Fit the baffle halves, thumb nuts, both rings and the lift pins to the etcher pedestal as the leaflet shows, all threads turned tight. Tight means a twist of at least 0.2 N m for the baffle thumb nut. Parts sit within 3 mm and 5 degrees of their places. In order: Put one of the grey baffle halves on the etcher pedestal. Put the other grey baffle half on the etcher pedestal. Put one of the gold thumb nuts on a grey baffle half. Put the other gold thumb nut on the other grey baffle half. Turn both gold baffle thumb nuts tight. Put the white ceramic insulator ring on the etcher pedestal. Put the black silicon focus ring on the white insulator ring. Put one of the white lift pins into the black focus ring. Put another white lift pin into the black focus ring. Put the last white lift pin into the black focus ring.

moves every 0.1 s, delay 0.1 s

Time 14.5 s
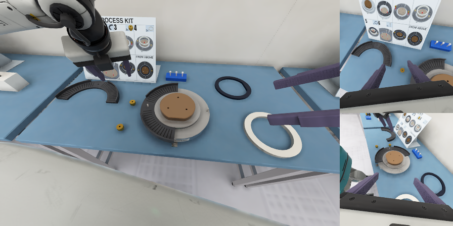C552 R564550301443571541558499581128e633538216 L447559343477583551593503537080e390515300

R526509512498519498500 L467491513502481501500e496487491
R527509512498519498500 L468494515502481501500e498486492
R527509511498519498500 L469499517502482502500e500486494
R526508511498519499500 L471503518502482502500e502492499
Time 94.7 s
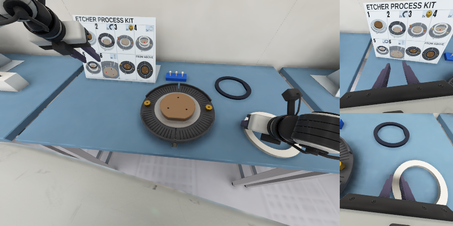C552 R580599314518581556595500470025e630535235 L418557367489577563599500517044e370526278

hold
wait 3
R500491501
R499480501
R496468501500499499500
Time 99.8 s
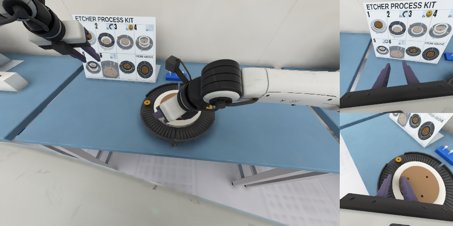C552 R490583317456581539574508567035e595529279 L418557367489577563599500517044e370526278

hold
hold
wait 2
R500491500 L510502500501501500500e502494502
R503483499 L522503501501503500500e505494509
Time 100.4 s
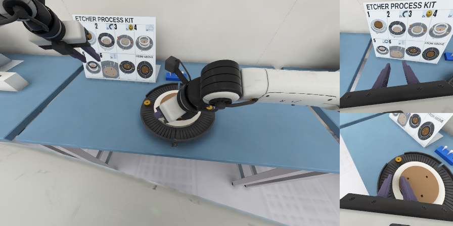C552 R490583317456581539574508567033e594529279 L418557367489577563599500517044e370526278

R516484497501500500500 L536504502502505500500e509494516
R531489494 L545507501502507500500e513491520
R542494492502501500500 L551506502502508500500
R546497491502501500500 L554507502502508500496
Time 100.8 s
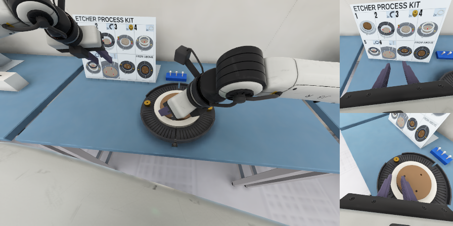C553 R500576315456580540574507567033e605526271 L435559368494575566600500508044e376521287

R547499490502501500500 L554508501502508500500
R548499490502501500500e538500455 L554507502503509500500
R548499490502501499500e535499452 L554507502503508499500
R548498490502501499500 L553508501502507499500
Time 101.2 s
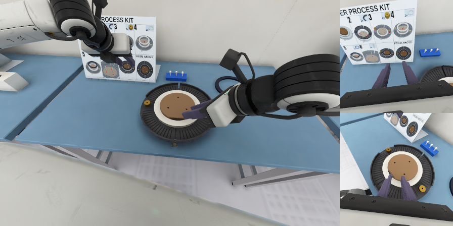C553 R518576311456578544575505566033e619527257 L456562368501573569600501497044e385519297

R548498490502501499500 L553508501502507500500e533493525
R547499490502501499500 L554507501502507500500e536495524
R543499491501501500500 L553507502502507499500e539497522
R538499492501501500500 L553508502502506499500
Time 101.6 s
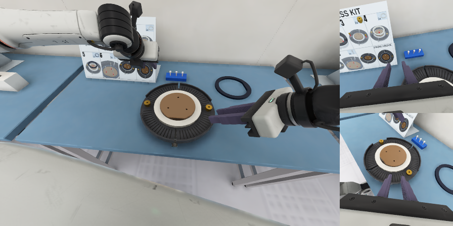C552 R541575306458577548576501565033e632530228 L483566369510571570599501486040e404516311

R528499495 L553508502502505499500
R518500497 L553507501501505499500
R509500499500501499500 L553507501501505499500e544501512
L553507501501504500500e547502510
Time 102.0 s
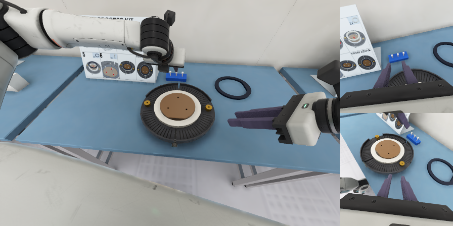C552 R552575304458576549576501565033e633531218 L506570370515569571598500479040e424517318

R500500500500500500500 L552507501501503500500e547504507
L552508501501503499500e547506504
L552508501501503499500e547508501
L553507501e548506497
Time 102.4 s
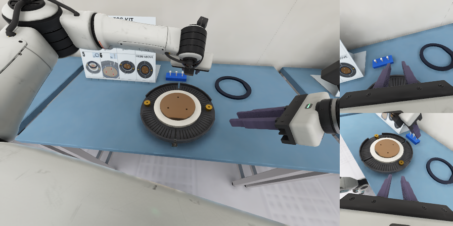C552 R552574304458577549577500564033e633530218 L526573370518569571597500475040e440518320

L552507502501502499500
L552508502502503499500
R500500500 L547509502
L541509503501502500500
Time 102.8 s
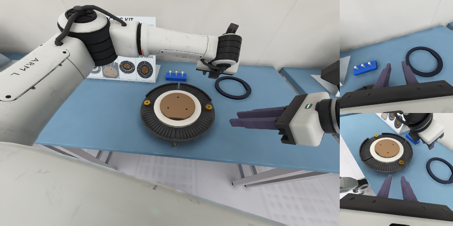C552 R552574304459577549577500564033e633530218 L552577371521567571596500471040e466523316

L526510506
L512511508
L503508506
hold
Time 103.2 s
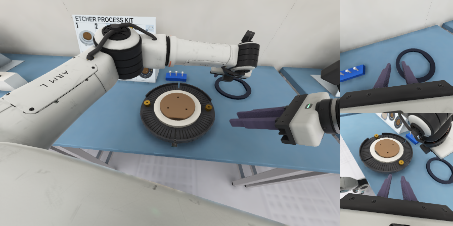C552 R552574304458577549577500564033e633530218 L562581373521567571596501470040e474527313

hold
L499500501
hold
hold
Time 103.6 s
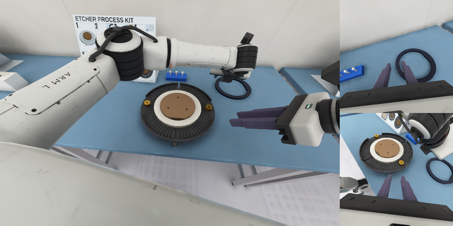C552 R552574304458577549577500564033e633530218 L562581374522567571595500470040e474527313

hold
L502507504
L503514509
L504521513
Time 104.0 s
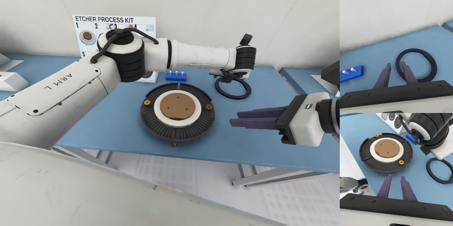C552 R552574304458577549577500564033e633530218 L563585376522567571595500470040e475529312

L505523515500501499500
L505523514
L504521513
L504516510
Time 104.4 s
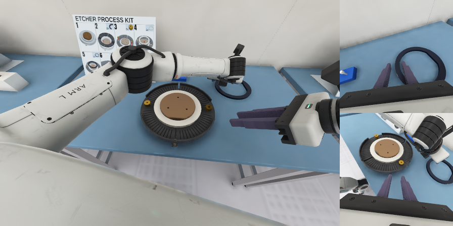C552 R552574304459577549577500564033e633530218 L565593381523567570595500469040e478535311

L502512507501500500460
L501507503
L500503501
hold
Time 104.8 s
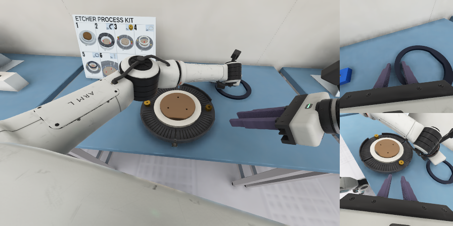C552 R552574304458577549577500564033e633530218 L565598384523567571595500469040e482539308

L500500500
hold
hold
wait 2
L500490500
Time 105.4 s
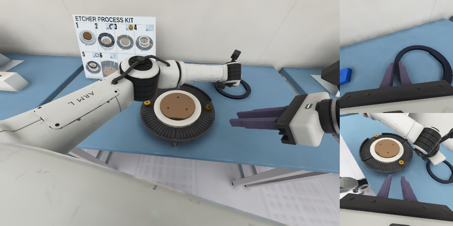C552 R552574304458577549577500564033e633530218 L565598384523567571595500469019e482539308

L499479500
L497467498500504499500
L493463494499508499500
L488469492499513499500
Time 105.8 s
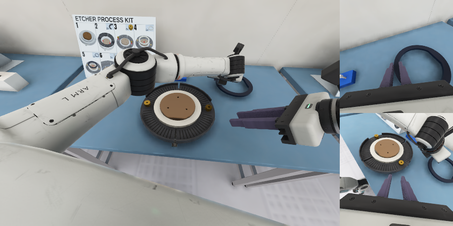C552 R552575304458576549577500564033e633530217 L564588383525567570594500465019e475532313

L485479489500517499500
L483486488500519499500
L483489487500519500500
L483491487500518500500e456492507
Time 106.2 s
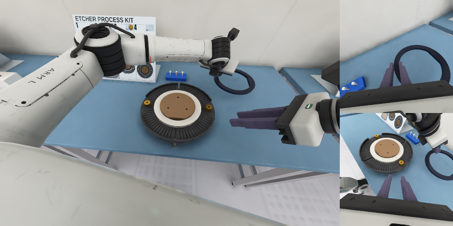C553 R552574304458576549576500564033e633531217 L559580379540567563584500446019e459527318

L483492487499518499500
L483493487499519499500
L483493486500519499500
L482493486500519499500
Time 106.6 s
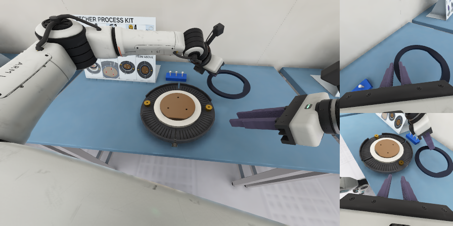C553 R552575304458576549576500564033e633531217 L550577372558567547562500422019e437526321

L482494486499519500500
L482495486499519500500
L482496486500519499500
L481496486500518499500
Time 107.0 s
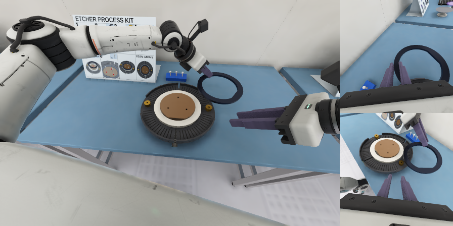C552 R552575304458576549577500564033e633531217 L542574366568567528537500407018e424528319

L480497485500518499500
L481498485499519499500
L481499486499519500500
L480499486499519500500
